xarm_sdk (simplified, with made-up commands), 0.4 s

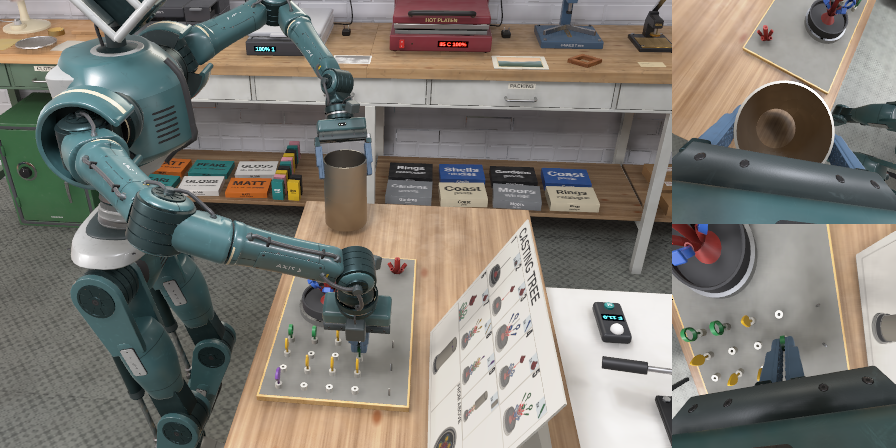R 534 -333 53, 0 28 -96, 100 0 0, 5. L 455 147 147, 14 -54 -83, -96 -26 0, 99. Base. Camera 631 -1253 866, -12 85 -52, 99 13 -2
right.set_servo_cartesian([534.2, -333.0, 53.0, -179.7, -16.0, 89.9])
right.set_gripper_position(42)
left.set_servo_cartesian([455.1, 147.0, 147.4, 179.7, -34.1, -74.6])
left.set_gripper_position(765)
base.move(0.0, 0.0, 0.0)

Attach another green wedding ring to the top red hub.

right.set_servo_cartesian([526.9, -291.9, 92.4, -169.4, -16.3, 82.0])
right.set_gripper_position(4)
left.set_servo_cartesian([454.5, 147.2, 150.7, 179.7, -34.2, -74.6])
left.set_gripper_position(665)
base.move(-0.1, -0.2, 0.0)
